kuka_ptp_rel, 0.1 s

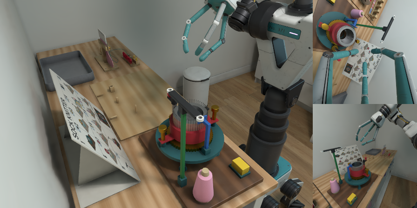R joints 141 42 -85 132 -88 85 -81, 439 -39 361, 69 15 -71, 72 -15 67, 43, tips 0 -28 199, 24 14 200, -24 14 199. Torso joints 256. Base. Camera 863 452 648, -41 -70 -58, -85 53 -5

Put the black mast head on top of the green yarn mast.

END
